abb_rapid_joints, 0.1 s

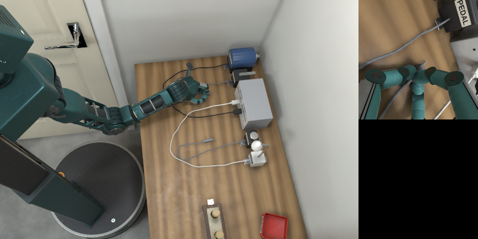R joints 33 19 95 31 -87 59, 562 -264 18, 55 -47 -69, -30 -88 36, 1, tips 0 -13 151, 1 1 144, -11 7 151. Torso joints 583. Base. Camera -37 -530 1255, 32 21 -92, 60 -80 3
MoveAbsJ [33.2,19.3,95.0,30.8,-87.1,59.1], vmax, fine, tool0;
g_MoveTo 1.2;
Set_thumb [0.0,-12.5,150.8];
Set_index [1.0,0.6,144.1];
Set_middle [-11.3,6.5,151.2];
Set_torso [582.8];
Set_base [0.0,0.0,0.0];

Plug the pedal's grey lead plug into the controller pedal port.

MoveAbsJ [33.1,19.7,95.3,30.7,-88.1,59.8], vmax, fine, tool0;
g_MoveTo 15.0;
Set_thumb [0.0,10.3,136.0];
Set_index [-14.0,-7.4,133.1];
Set_middle [18.3,-10.7,126.3];
Set_base [-0.1,0.0,0.0];
